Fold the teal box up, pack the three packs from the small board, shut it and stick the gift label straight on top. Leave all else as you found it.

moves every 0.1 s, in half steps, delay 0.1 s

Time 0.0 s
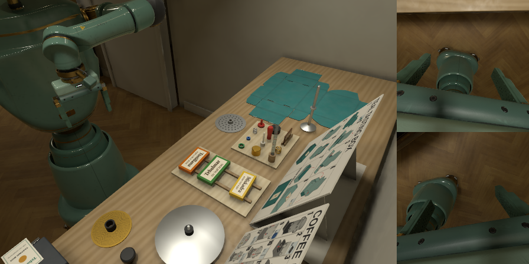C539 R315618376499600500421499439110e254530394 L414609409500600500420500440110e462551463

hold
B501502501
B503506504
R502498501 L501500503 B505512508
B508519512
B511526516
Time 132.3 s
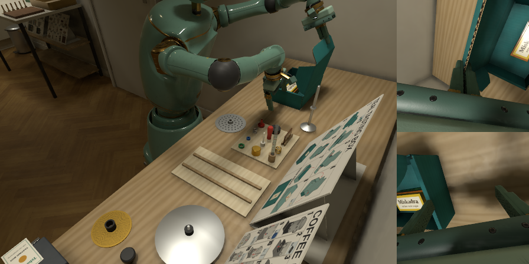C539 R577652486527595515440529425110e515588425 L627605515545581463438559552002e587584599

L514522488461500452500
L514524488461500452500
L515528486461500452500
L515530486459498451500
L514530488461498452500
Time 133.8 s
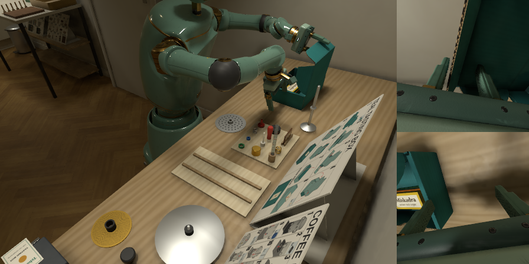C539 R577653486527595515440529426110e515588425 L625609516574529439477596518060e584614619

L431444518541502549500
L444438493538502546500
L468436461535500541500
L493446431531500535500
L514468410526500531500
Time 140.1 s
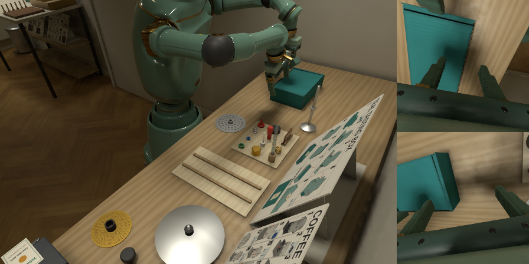C539 R577634486526596513440527425110e511571430 L587628521503600498425503566060e581575594

R500464500e490464512 L500464500e484464499
R498462499e492462512 L500462500e484462497
R498466499e492466512 L500466500e484466497
R500478500499500502500e494472513 L500480500e486476498
L500492500500500500500
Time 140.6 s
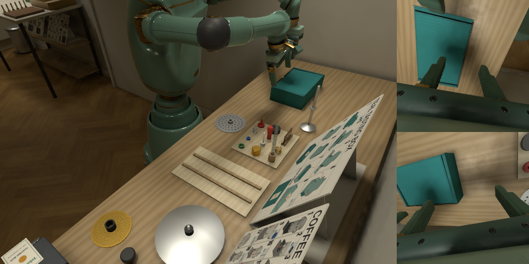C539 R577623486525596513439526425110e508560433 L588618521503600498425503566060e577565594

R500500500 L500500500
hold
hold
hold
R499498502
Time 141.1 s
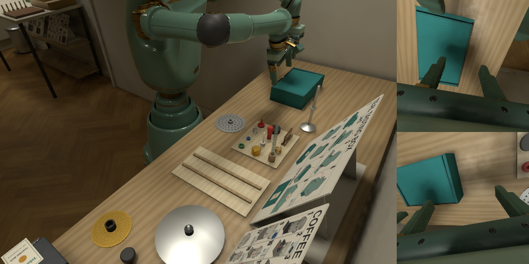C539 R577623485524596513439526425110e508559434 L588618521502600498425503566060e576563593

B499498499
B498493497
B496487494
B494481492
B492476490
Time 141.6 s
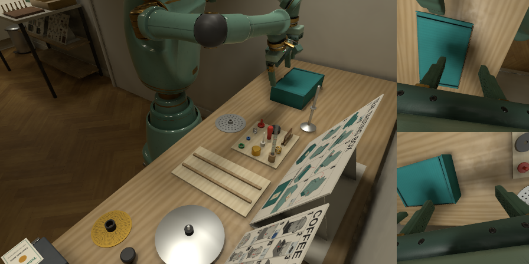C539 R575623482524596513438525425110e505559432 L586618517502600498425503566060e574563590

B491472488
B490467485
B488463483
R497498497 B486459482
B485455480
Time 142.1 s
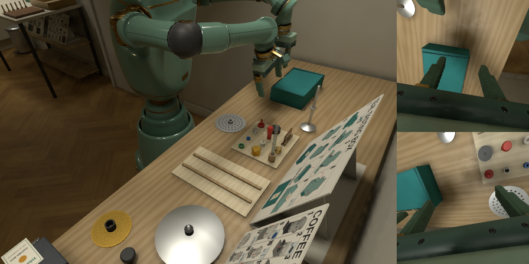C539 R559623462525596511435526429110e487559416 L572618497502600498429503570060e564563570

B484452479
B484450478
B483447477
B482446476
B482445476
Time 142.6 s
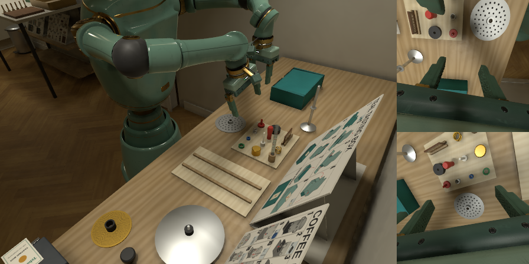C539 R536623436526596510430526434110e457559392 L551618469502600497434503575060e546563539

B482445475
B482445476
B482446476
B482447477
B483449478
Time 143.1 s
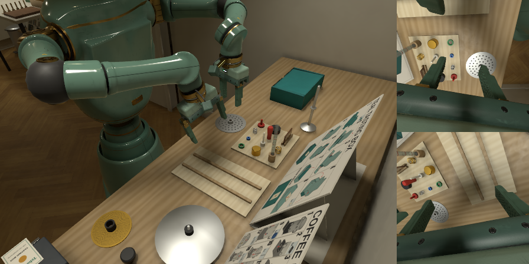C539 R500623401527596507423526441110e421559368 L518618433502600497442503582060e524563506

B484452478
B485455480
B487458482
B488462483
B489466485
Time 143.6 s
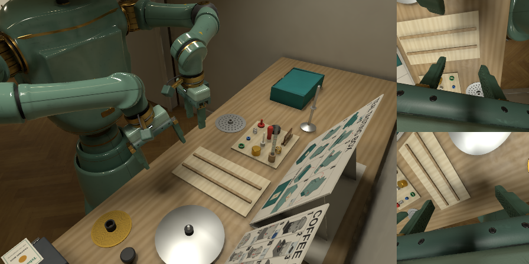C539 R469623377527596505419526448110e388559350 L490617407502600497449503586060e501563480

B491471487
B492476489
B494481492
B496487494
B497492496
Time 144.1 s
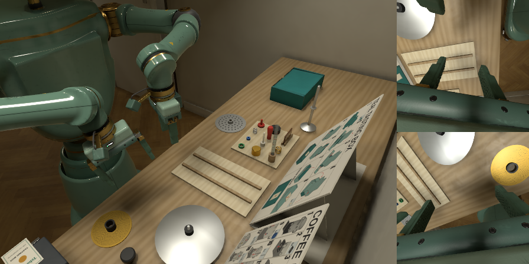C539 R450623364528596504416526452110e368559341 L473617394502600497453503588060e488563466

hold
hold
hold
hold
hold
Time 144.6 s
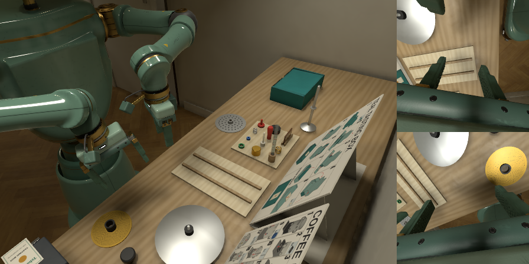C539 R448623363528596503416526452110e365559340 L471618392501600497454503589060e486563464

R482498498511502487460
R466496495522506471460
R453496489524510466460
R447496483521512467466
R442498477519514468500
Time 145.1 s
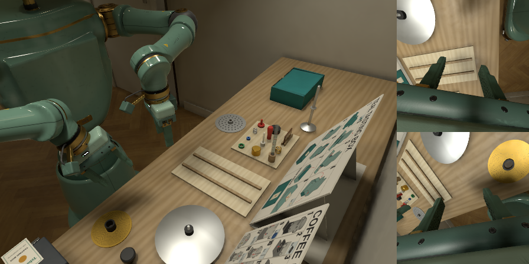C539 R442623362544589512420545460068e349565335 L471618392501600497454503589060e486563464

R436500471517518468500
R429502465515520467500
R426502462512522468500
R422506461510522468500
R421508458510524469500
